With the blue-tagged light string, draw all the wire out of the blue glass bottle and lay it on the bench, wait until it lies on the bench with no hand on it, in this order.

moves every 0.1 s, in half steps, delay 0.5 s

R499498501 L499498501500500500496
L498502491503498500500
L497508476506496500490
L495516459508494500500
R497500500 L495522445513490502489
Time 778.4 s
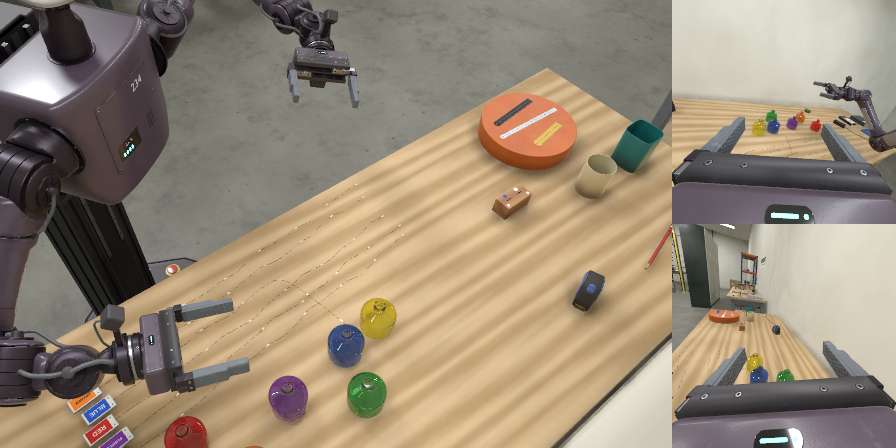C551 R473681345595507531532474409110e359723356 L501681471513507401403480485110e427662586

L497526429515488502500
L497530416518486502490
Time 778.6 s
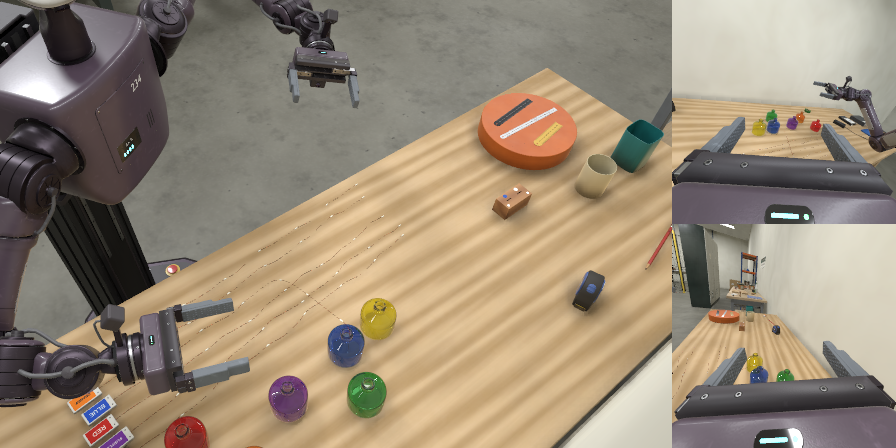C551 R473681345595507531532474409110e359723356 L501681471514507401403480485110e427662586

L495536409521484502500
L494536405524482502491
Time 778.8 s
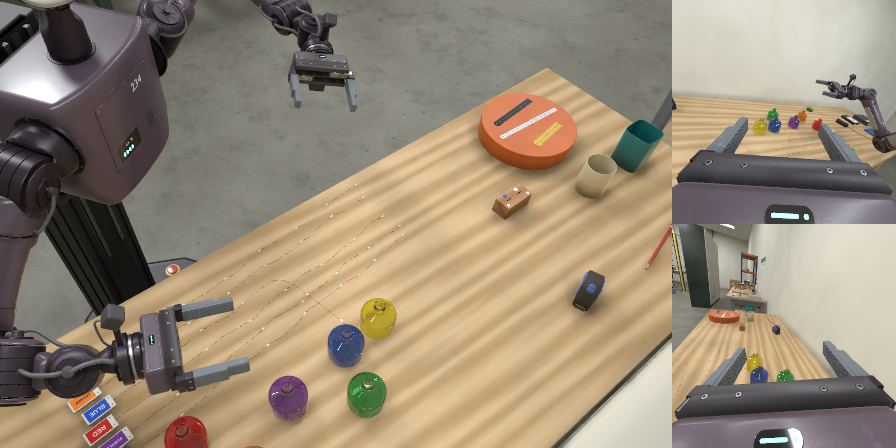C551 R473681345595507531532474409110e359723356 L501682468515510402404480483100e428663586

L494536405524482502500
L494536405524482502490e611542399
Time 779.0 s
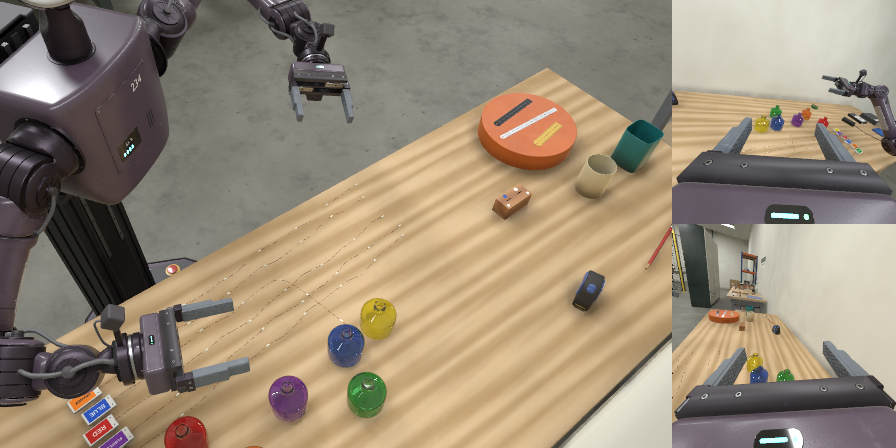C551 R473681345595507531532474409110e359723356 L501685461519515403405480478091e432665585

L494536405524482502500
L493536403523482501490
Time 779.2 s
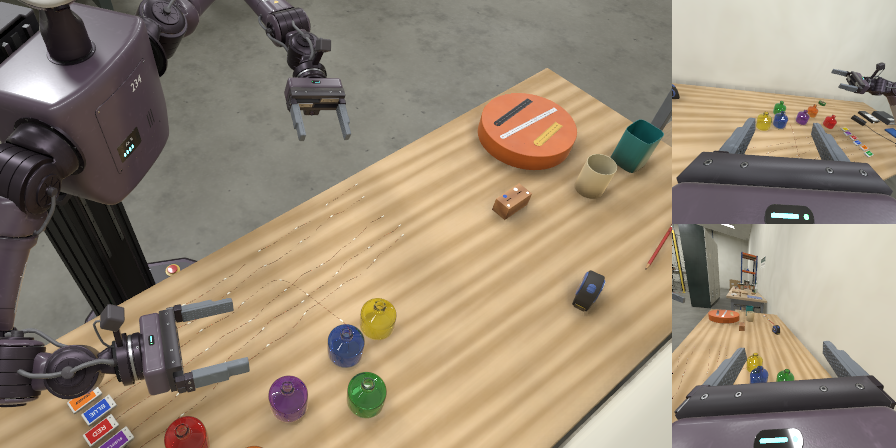C551 R473681345595507531532474409110e359723356 L501689451524522406406481471081e440671582

L494536405521482502500
L493536406522484504490
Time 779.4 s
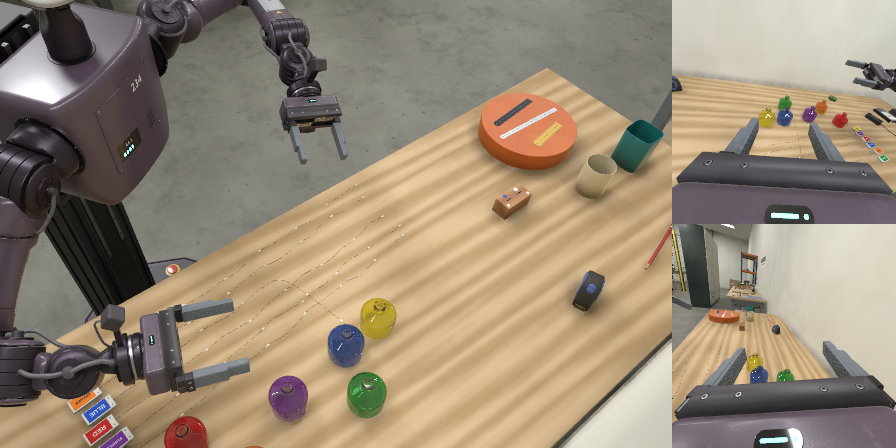C551 R473681345595507531532474409110e359723356 L500693440530531410408483464072e451677576

L494536408524484502500
L494538408524482502494
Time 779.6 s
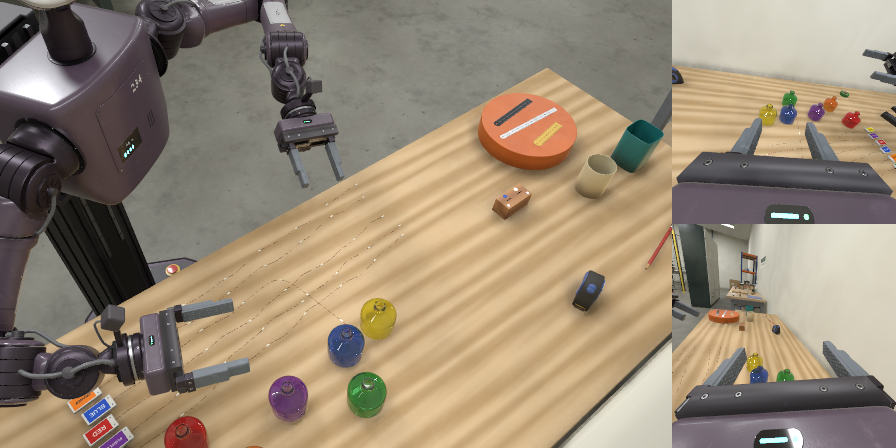C551 R473681345595507531532474409110e359723356 L500697429535539415411486456062e463683565

L498540415520484504500
L506544427514488503500
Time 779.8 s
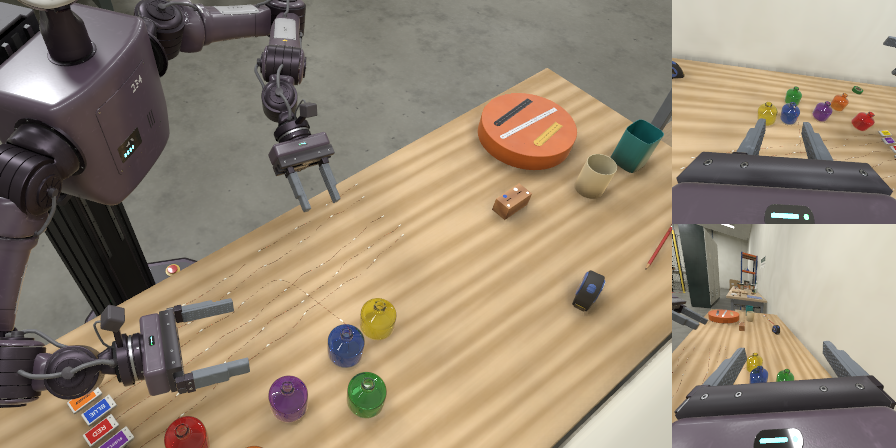C551 R473681345595507531532474409110e359723356 L500701418541546421414489450052e474685551

L514544444510492502500
L520542460506496500500
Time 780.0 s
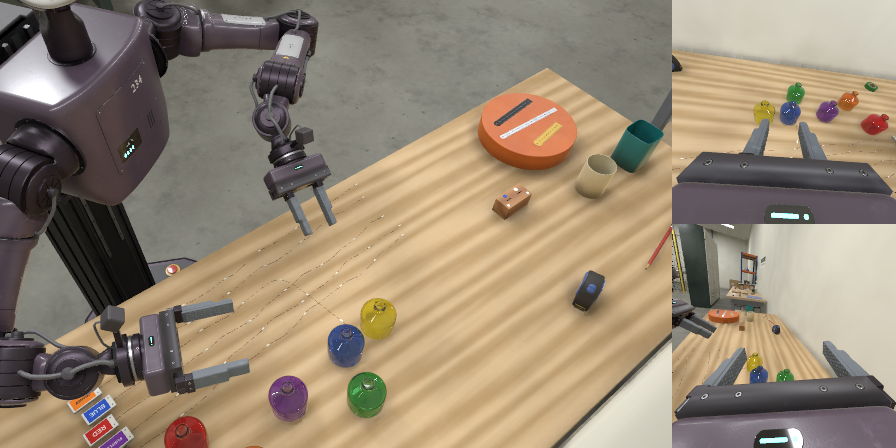C551 R473681345595507531532474409110e359723356 L500705408544553428418492444042e482685535

L518536472
L513526485500498500500
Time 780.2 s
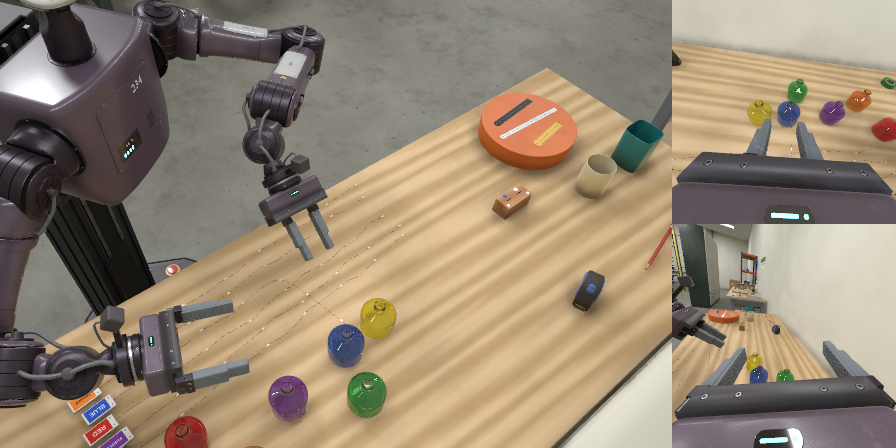C551 R473681345595507531532474409110e359723356 L499710397548560436421497438036e485684518

L507514493
hold
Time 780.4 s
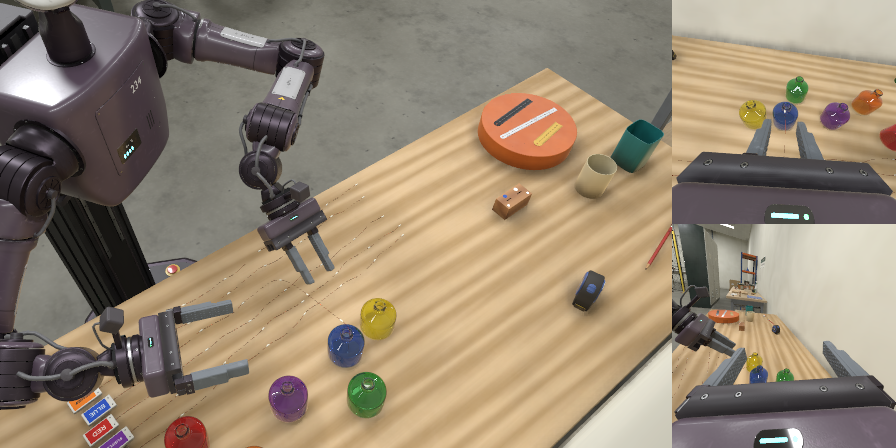C551 R472681345595507531532474409110e359723356 L501715389550563441424499435036e485683505

L500500503
hold
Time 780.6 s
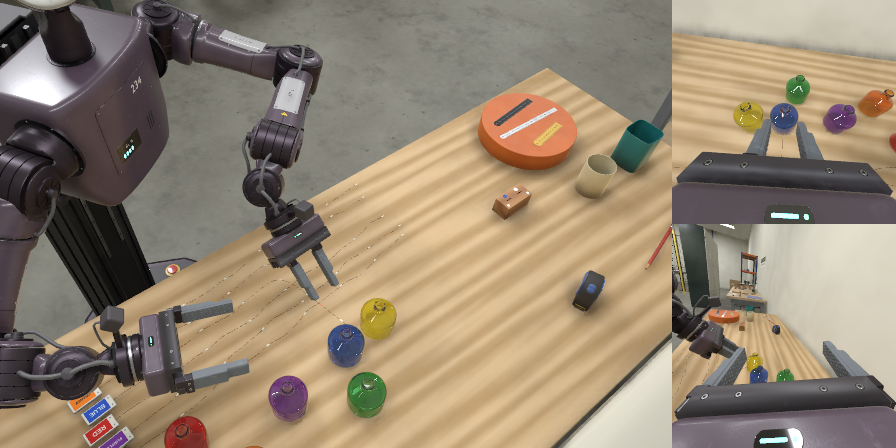C551 R473681345595507531532474409110e359723356 L503719385551564443425501434036e484683500

hold
hold
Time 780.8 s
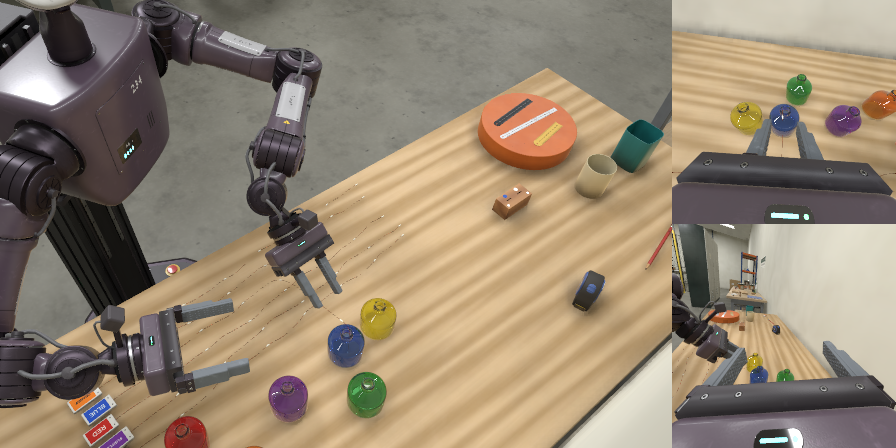C551 R473681345595507531532474409110e359723356 L504722383551564443425501434036e484684498

hold
L498498504
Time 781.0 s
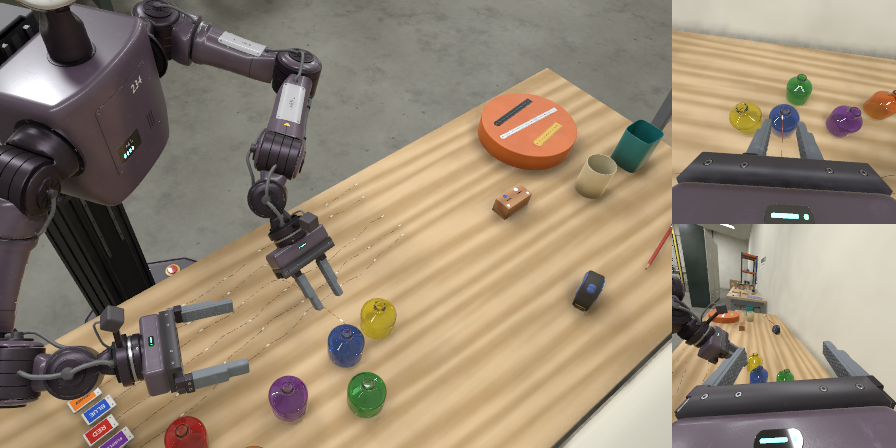C551 R472681345595507531532474409110e359723356 L504722383551564443425501434036e484684498

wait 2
L499500501500500500497
L504508496500500500496
L510520488
L516530482
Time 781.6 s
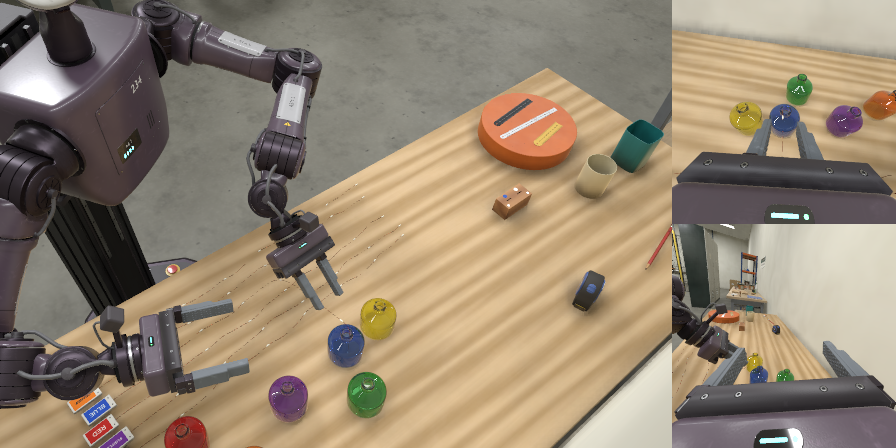C551 R473681345595507531532474409110e359723356 L505722383551564443425500434036e484684498

L519534480
L516526482497502500497
L510518491
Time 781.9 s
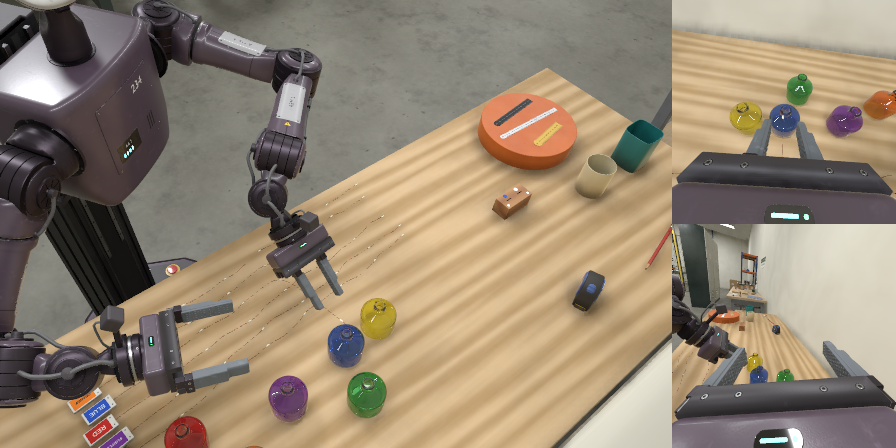C551 R473681345595507531532474409110e359723356 L505722383551564443425500434036e484684498

L504508496500500500497
L500502500500500500500
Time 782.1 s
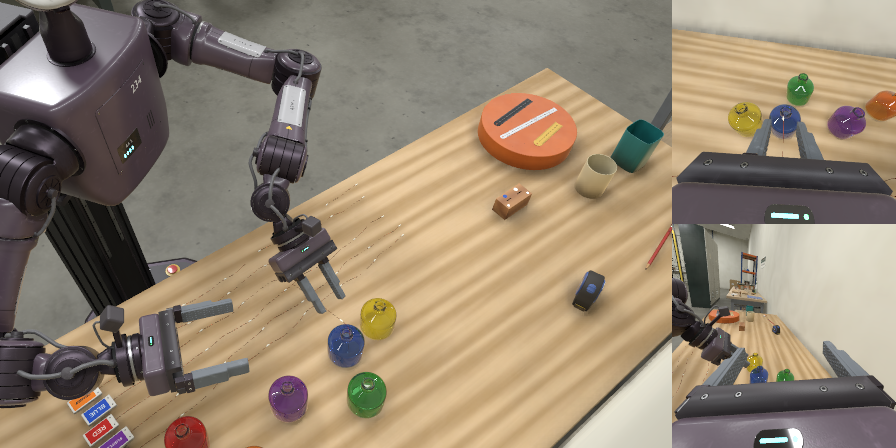C551 R472681345595507531532474409110e359723356 L506725382551565443425501434036e484685497

L497498503499500499497
L498498504
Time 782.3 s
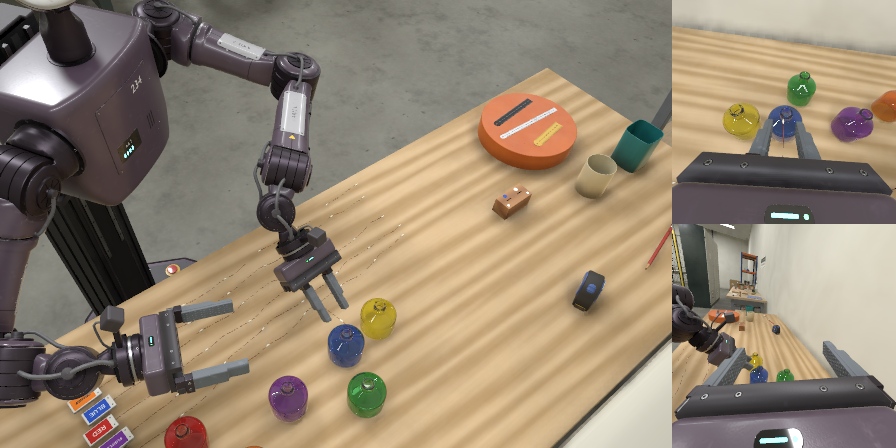C551 R473681345595507531532474409110e359723356 L508729379551565443425500434032e483686496

L500496503500500500497
hold
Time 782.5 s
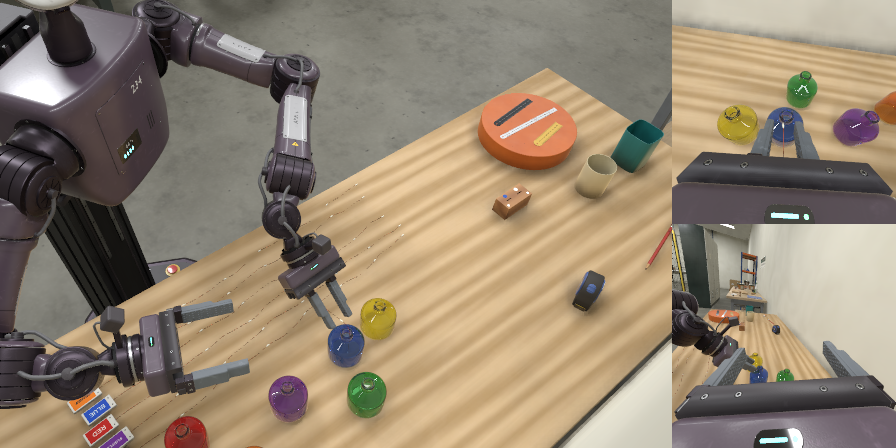C551 R473681345595507531532474409110e359723356 L510731377550564442425500434029e483686495

L499498501499500501497
hold
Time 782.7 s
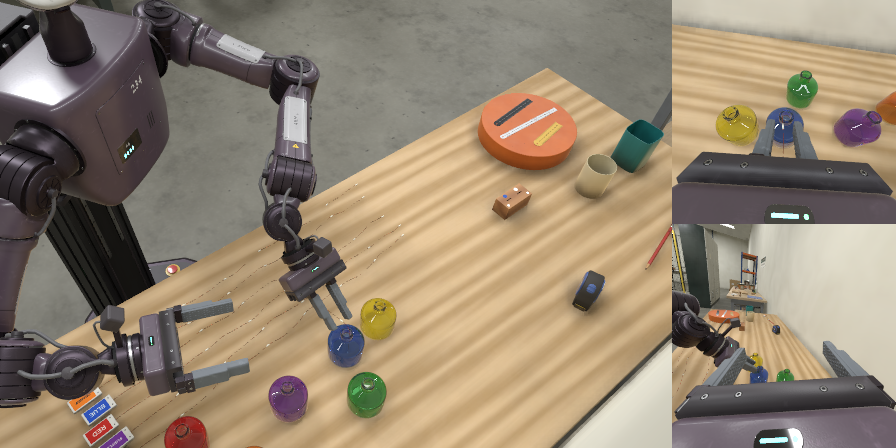C551 R473681345595507531532474409110e359723356 L510732377550564442425500434026e483686495

L498498504500500500497
hold
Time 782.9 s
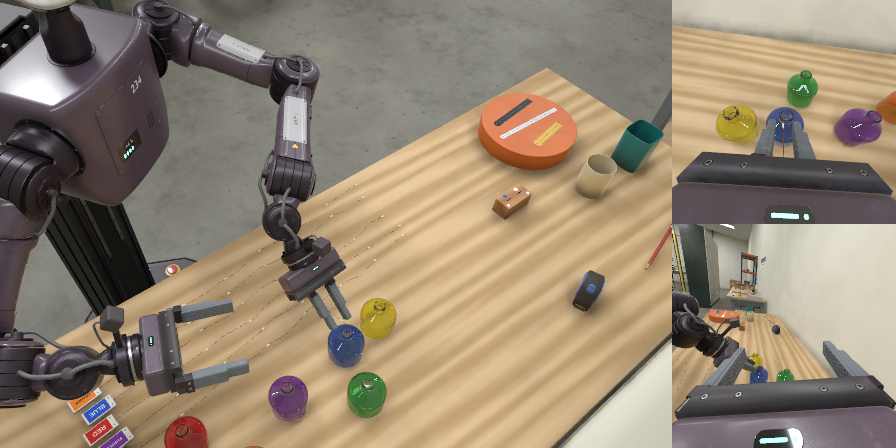C551 R472681345595507531532474409110e359723356 L510732377551564442425500434023e483686495

L497498503500500500497
L499498501
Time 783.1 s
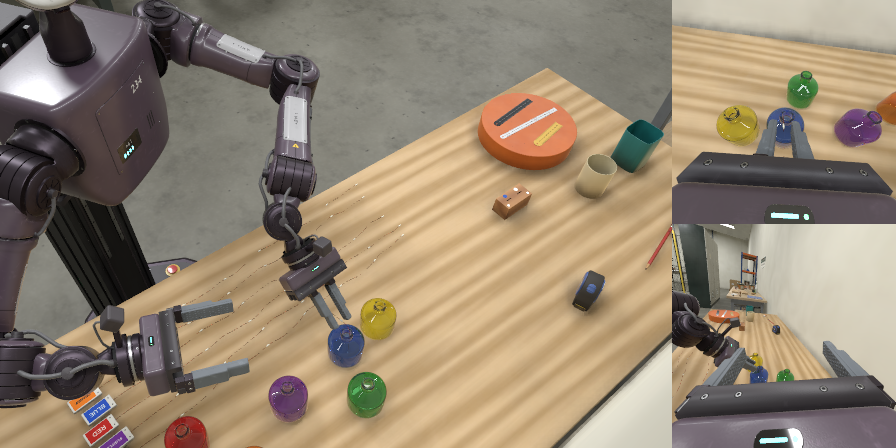C551 R473681345595507531532474409110e359723356 L510732377551564442425500434020e483686495

L499498501500500500497
hold
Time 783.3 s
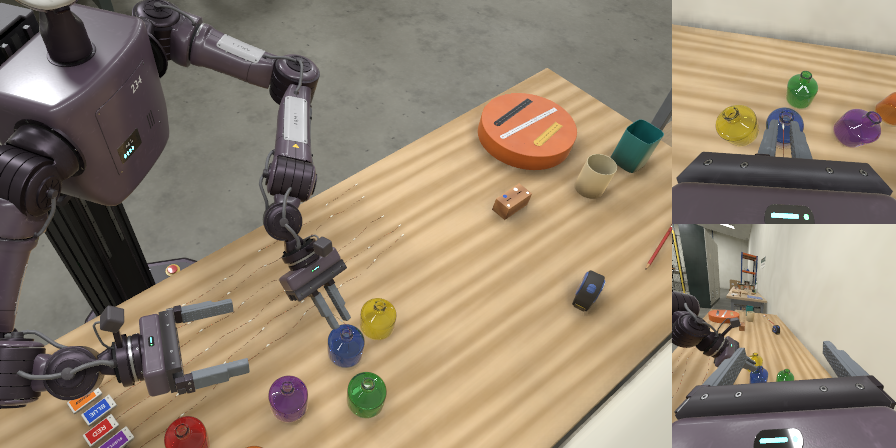C551 R473681345595507531532474409110e359723356 L510732377550564442425499434017e483686495

L498498504499500499497
hold
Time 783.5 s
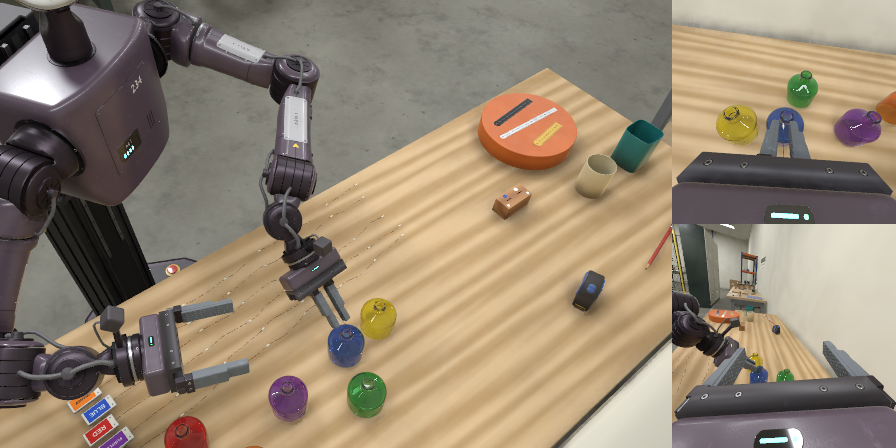C551 R473681345595507531532474409110e359723356 L510732377550564442425500434014e483686495

hold
hold
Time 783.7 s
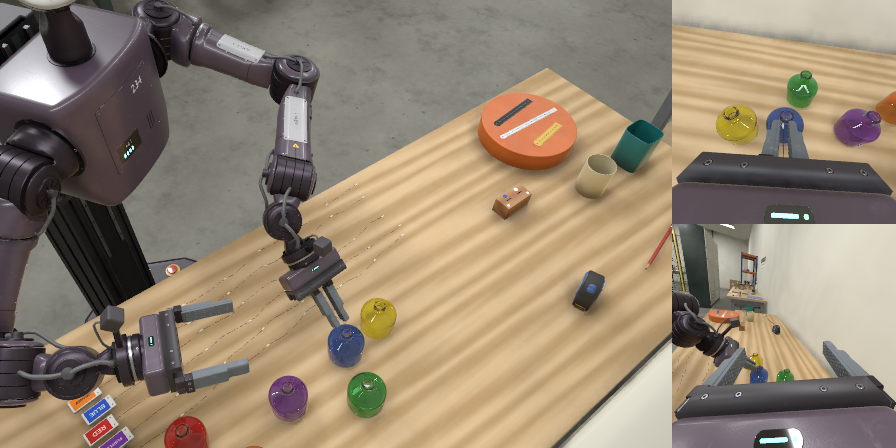C551 R473681345595507531532474409110e359723356 L510732377550564442425500434011e483686495

hold
L499482501
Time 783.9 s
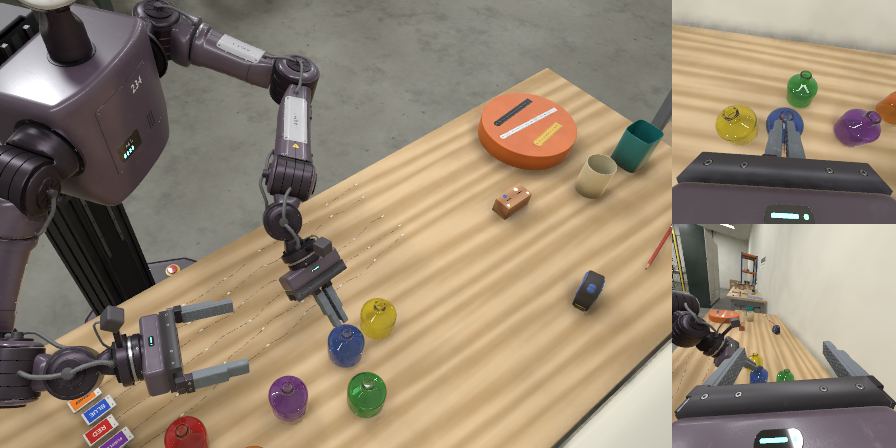C551 R473681345595507531532474409110e359723356 L510732377550564442425500434005e483686495

L499464501501498501500
L496446501
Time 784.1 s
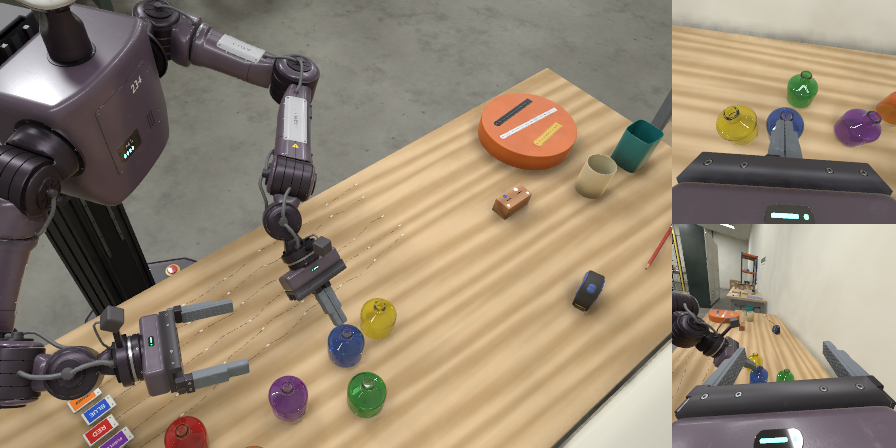C551 R473681345595507531532474409110e359723356 L510732377551564442425500434000e483686495

L493440504
L482454519
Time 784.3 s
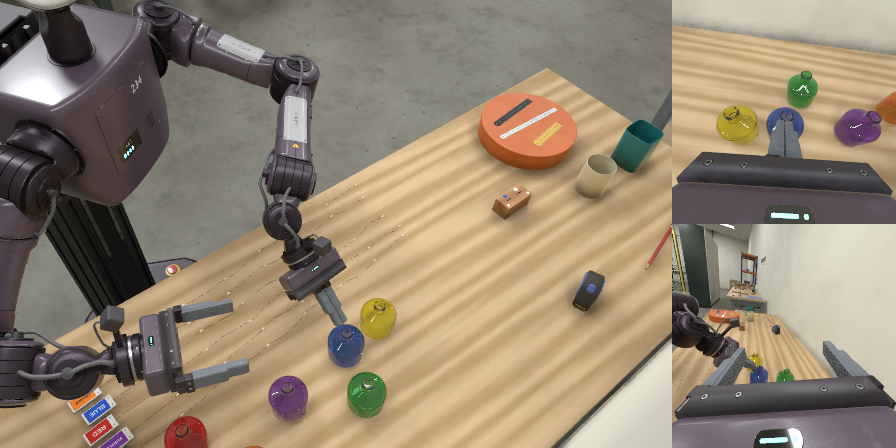C551 R473681345595507531532474409110e359723356 L510732377551564442425500434000e483686495

L469476534
L463500542504500504500
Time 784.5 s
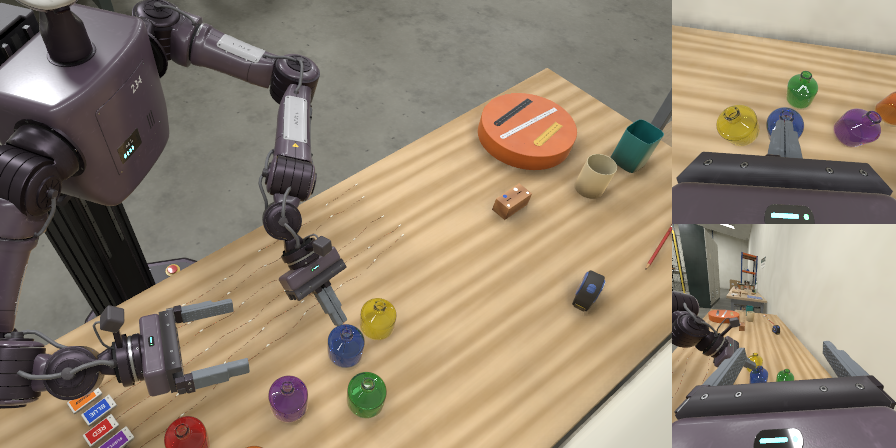C551 R473681345595507531532474409110e359723356 L510730377551564442425500434000e483686495

L463518542511500509500
L469534537518500514500
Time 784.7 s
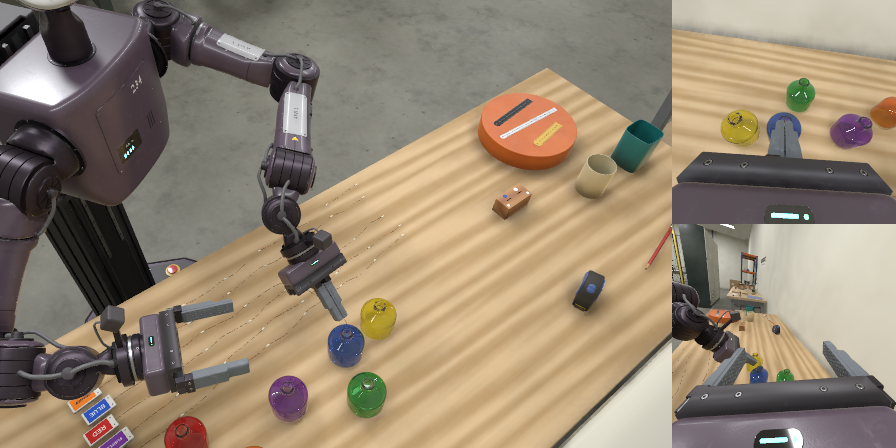C551 R473681345595507531532474409110e359723356 L510725377551565443425500434000e483684494

L473542530523500519500
L478546523526500522500e493486466
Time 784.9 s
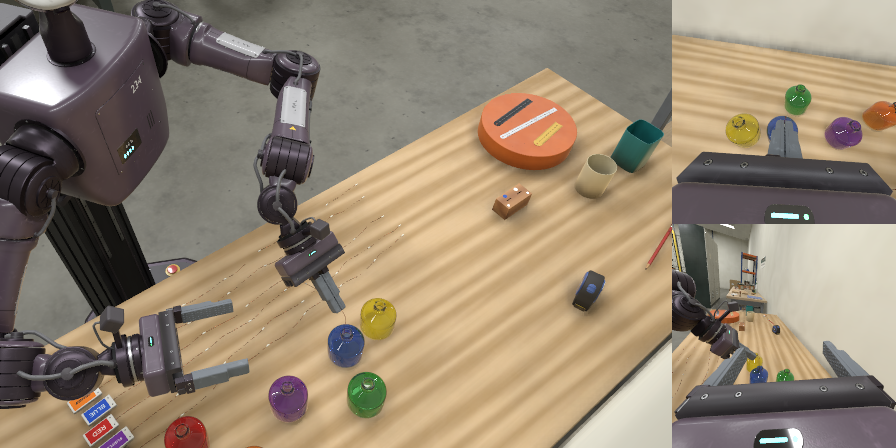C551 R472681345595507531532474409110e359723356 L508719378551565443425500434000e483682494

L484548518526500522500e494472464
L493550510525500521500e493472463
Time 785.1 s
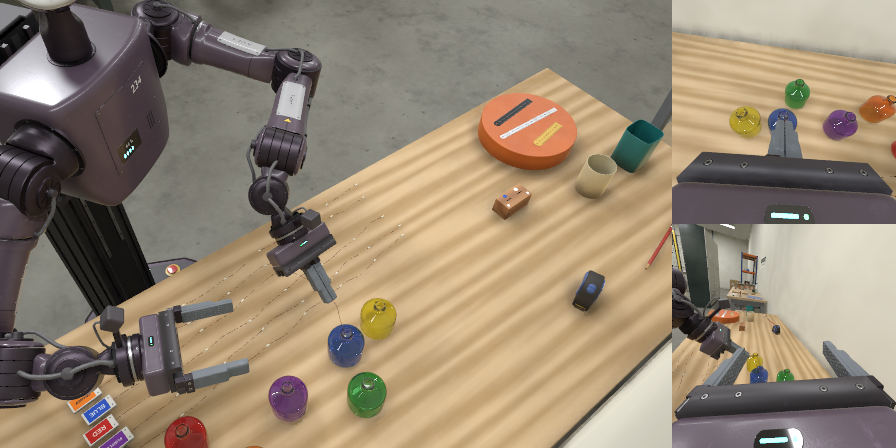C551 R472681345595507531532474409110e359723356 L504719383550566443425499434000e484683497

L498552504520500519500e488478457
L501540501515500513500e489480464
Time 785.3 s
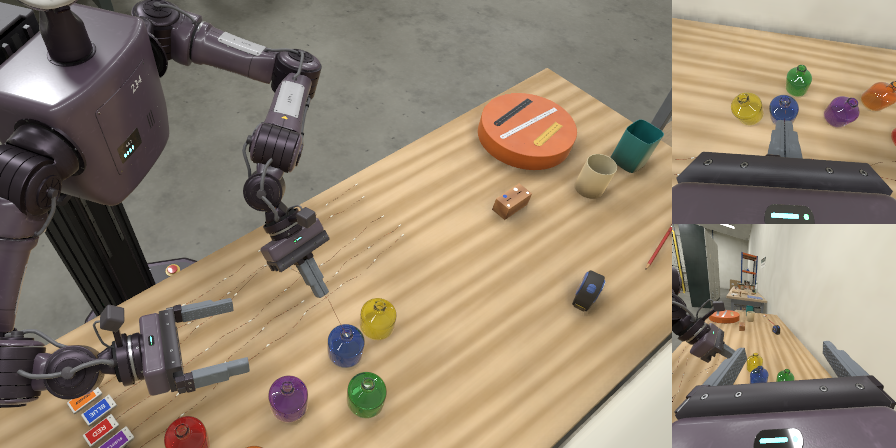C551 R472681345595507531532474409110e359723356 L500723387546571448425500434000e483684496

L501526499510500507500e492486477
L500512500
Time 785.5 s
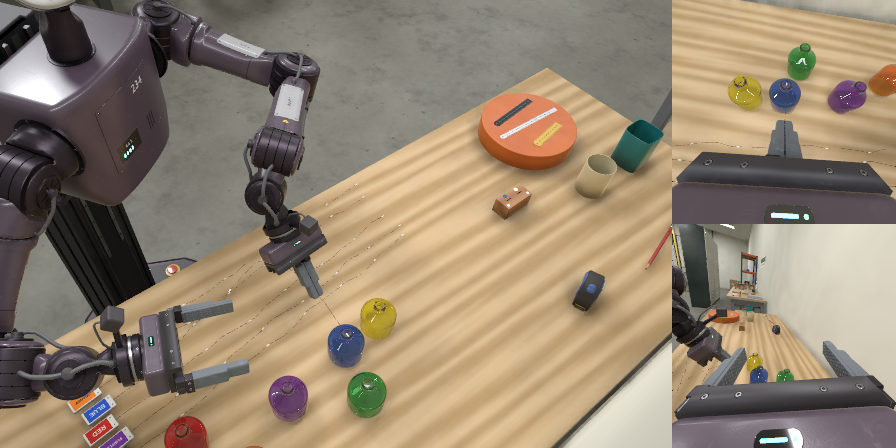C551 R473681345595507531532474409110e359723356 L498728389540580455425500434000e483683493

hold
L500498503
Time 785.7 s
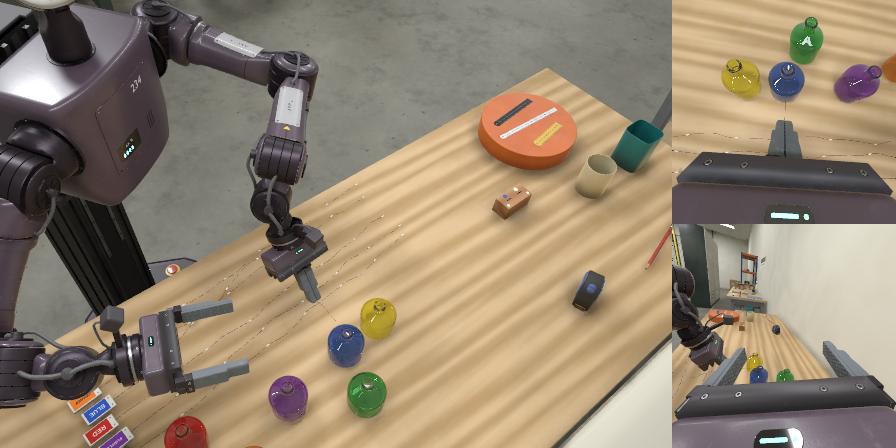C551 R472681345595507531532474409110e359723356 L497734390533587463425500434000e482680489

hold
L499496501
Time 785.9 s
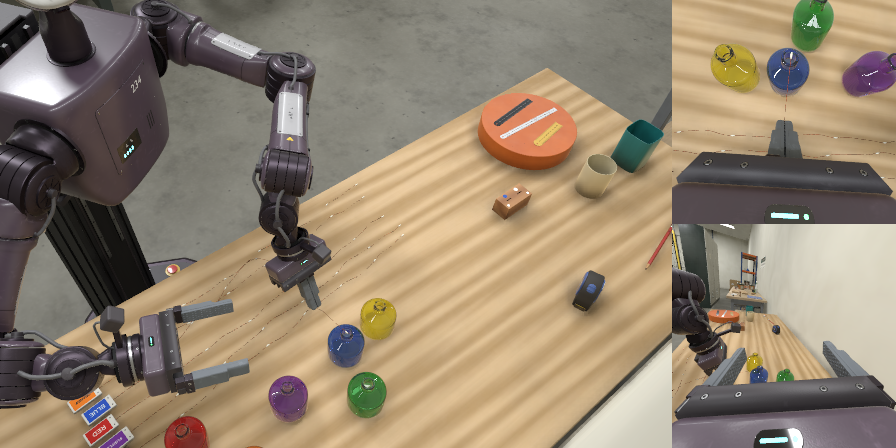C551 R473681345595507531532474409110e359723356 L497739390528591468425500434000e481678485

L492484497496504498500e503486503
L486472494492508494500e507476510
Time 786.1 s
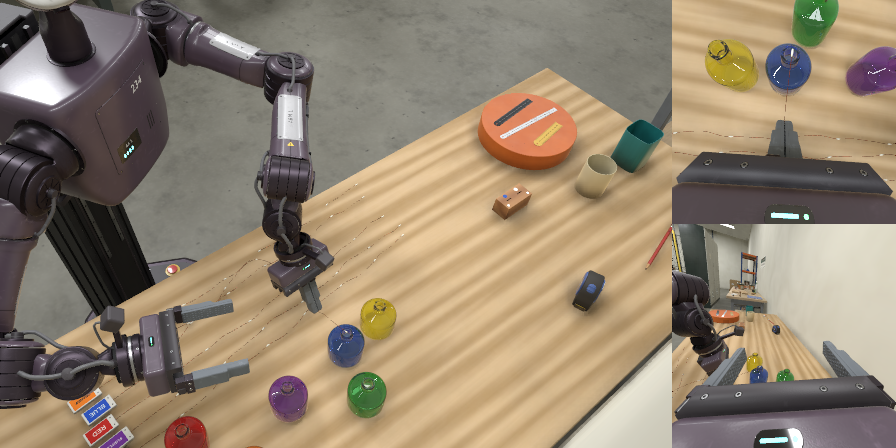C551 R473681345595507531532474409110e359723356 L498741389527592470425500434000e481677484

L484464485489512491500e505476509
L483464475488518492500
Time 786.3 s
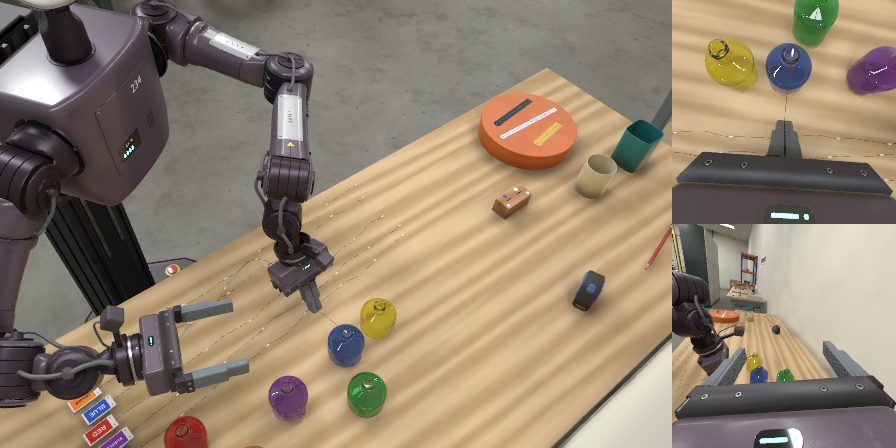C551 R472681345595507531532474409110e359723356 L498741389527592470425500434000e481677484

L486470461486524491500
L491482454485526492500e500512500
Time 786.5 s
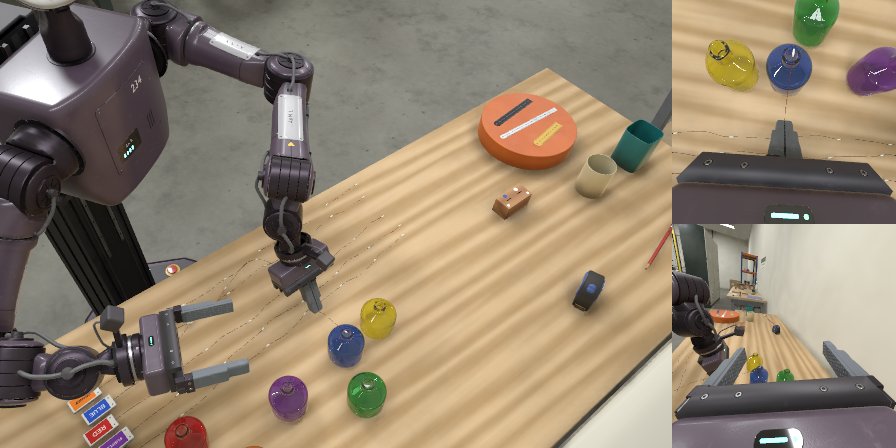C551 R473681345595507531532474409110e359723356 L498741389527592470425500434000e481677484

Re503500497 L494490449485528492500e497520494
L498498448485526492500
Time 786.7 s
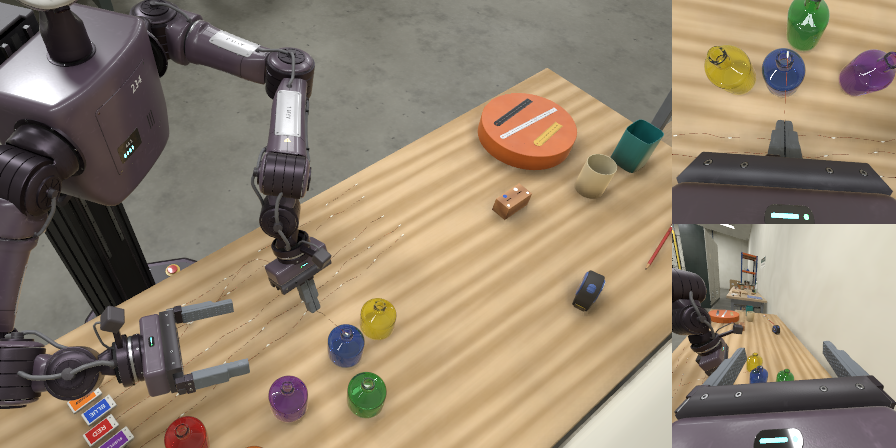C551 R473681345595507531532474409110e359723356 L497738388528590466423500436000e482674485

L499514452485522492500
L499534460485518492500
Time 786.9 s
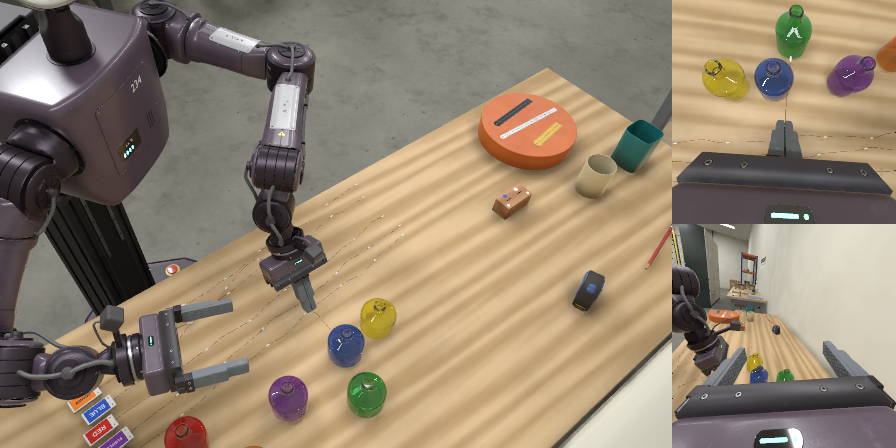C551 R472681345595507531532474409110e359723356 L495734385528588461419499441000e482672486

L501544472486510494500
L502548485489502497500
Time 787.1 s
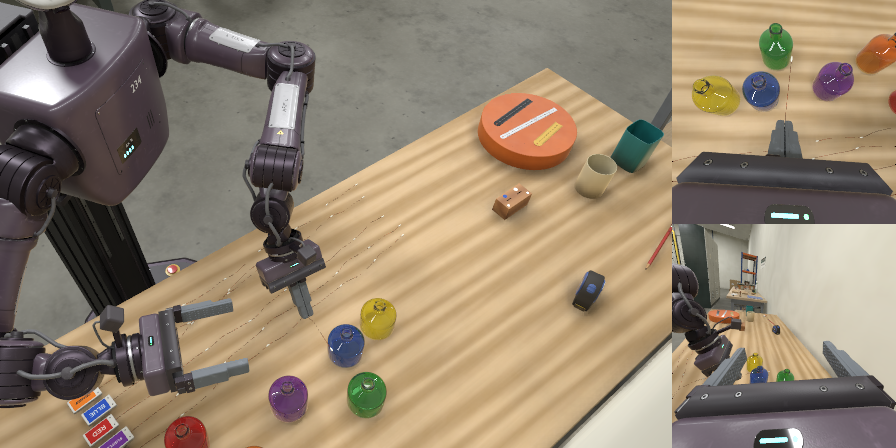C551 R472681345595507531532474409110e359723356 L494732380527584453414499450000e482673486

L502548493
L500544497497500500536
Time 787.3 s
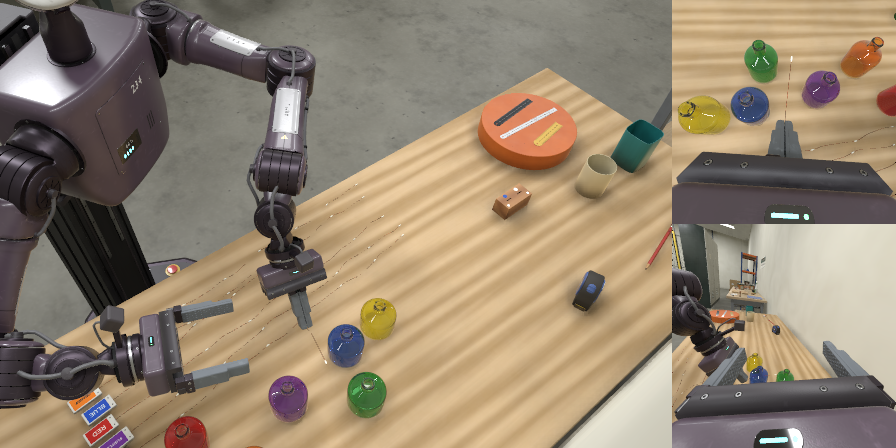C551 R473681345595507531532474409110e359723356 L494732374524581446409499459000e482675486

L500534497
L499524499500500500500
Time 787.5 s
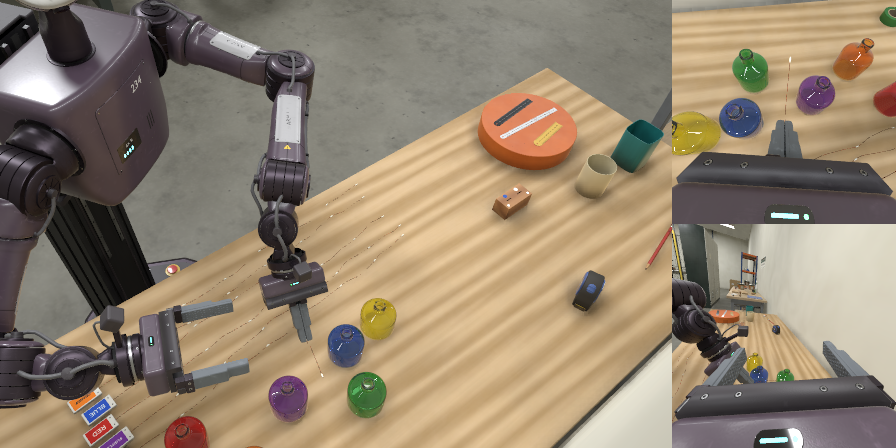C551 R472681345595507531532474409110e359723356 L494735369522577440406500465000e481678485

L499512501
hold
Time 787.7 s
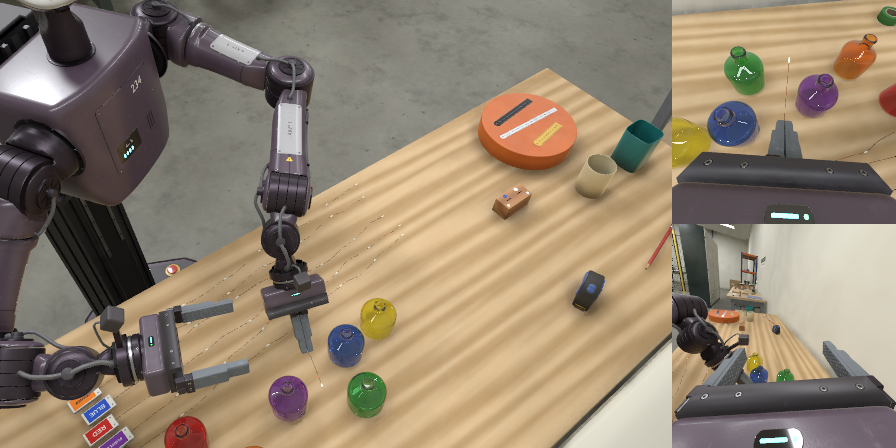C551 R473681345595507531532474409110e359723356 L494741366522574437406500466000e481682486

hold
hold
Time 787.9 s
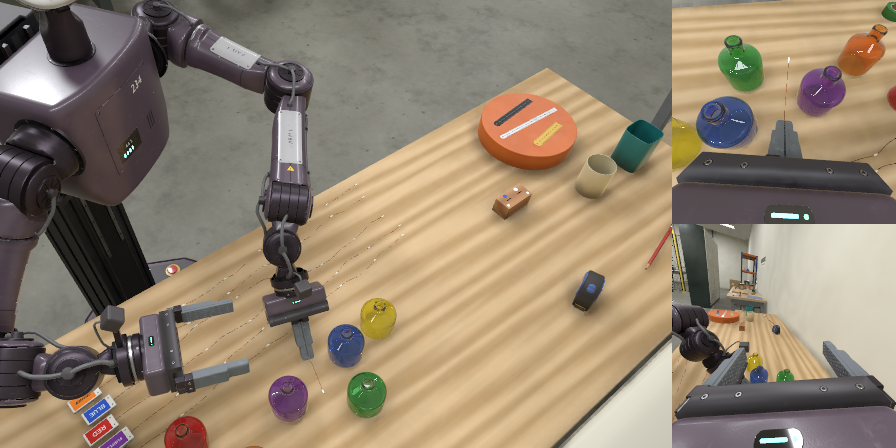C551 R473681345595507531532474409110e359723356 L495746366522574436406500466000e480684485

hold
hold
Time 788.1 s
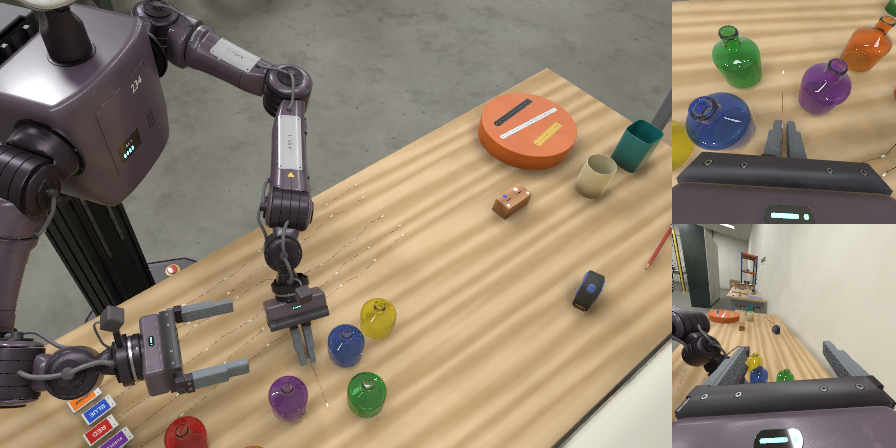C551 R473681345595507531532474409110e359723356 L495749365522574436406500466015e480685485

L498482507
L497464511499500499503
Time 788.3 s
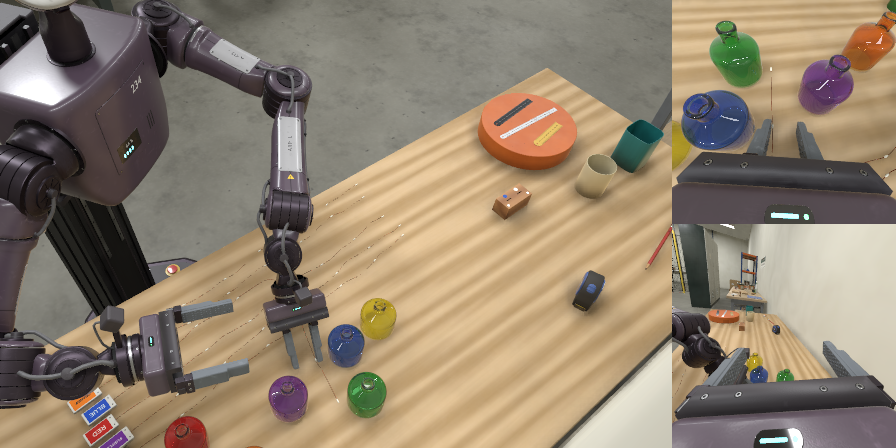C551 R472681345595507531532474409110e359723356 L495750365522574436406500466036e479686485

L494446517496500498500
L491434522494500497539
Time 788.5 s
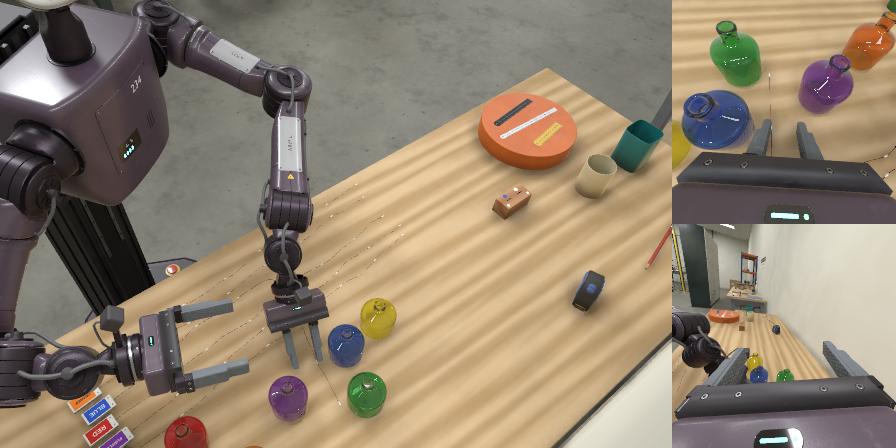C551 R473681345595507531532474409110e359723356 L495750365522574436406500466036e479686485

L489424532492500497500
L487420539489500497540
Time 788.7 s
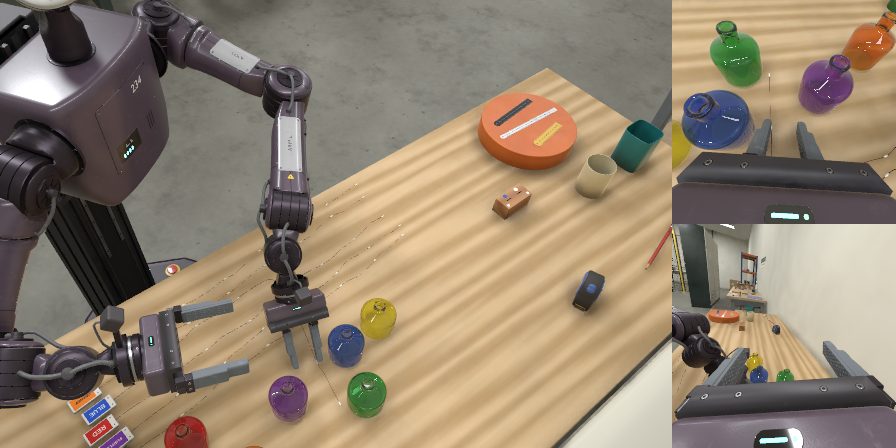C551 R473681345595507531532474409110e359723356 L495749365522574436406500466036e479686485

L487430539489500497540
L489442532492500497540
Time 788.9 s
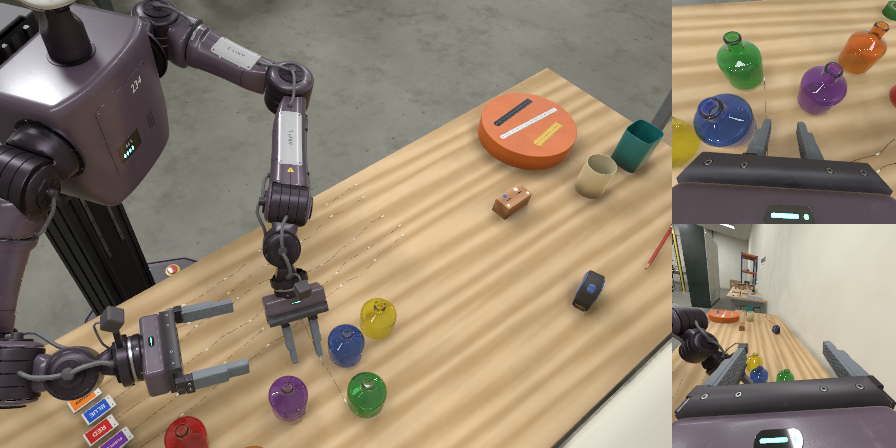C551 R473681345595507531532474409110e359723356 L494745367523573436406500466036e480684486

L490458525494502497534
L494472517496502498500
